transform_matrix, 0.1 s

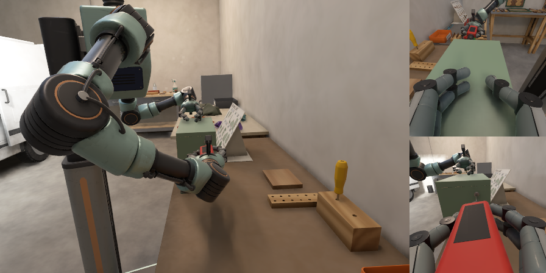R 272 -206 212, 33 94 -4, 95 -33 1, 36, tips 0 -28 144, 12 23 146, -12 26 146. L 321 117 271, -23 -91 -36, -97 26 -4, 22, tips 0 20 146, 12 -19 147, -12 -19 147. Base. Camera 23 -895 458, 32 91 -25, 94 -34 -4
right matrix: 0.002 0.945 0.326 0.272 0.037 -0.326 0.945 -0.206 0.999 0.011 -0.036 0.212; gripper: 0.036; thumb: 0.000 -0.028 0.144; index: 0.012 0.023 0.146; middle: -0.012 0.026 0.146
left matrix: -0.129 -0.965 -0.228 0.321 -0.337 0.259 -0.905 0.117 0.933 -0.040 -0.359 0.271; gripper: 0.022; thumb: 0.000 0.020 0.146; index: 0.012 -0.019 0.147; middle: -0.012 -0.019 0.147
base: 0.000 0.000 0.000

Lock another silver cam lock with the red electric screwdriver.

right matrix: 0.010 0.945 0.327 0.268 0.034 -0.327 0.945 -0.219 0.999 0.002 -0.035 0.209; gripper: 0.021; thumb: 0.000 0.004 0.131; index: 0.012 -0.003 0.136; middle: -0.012 0.002 0.138
left matrix: -0.098 -0.966 -0.239 0.320 -0.363 0.258 -0.895 0.118 0.927 -0.001 -0.376 0.257; gripper: 0.026; index: 0.012 -0.018 0.147; middle: -0.012 -0.028 0.151
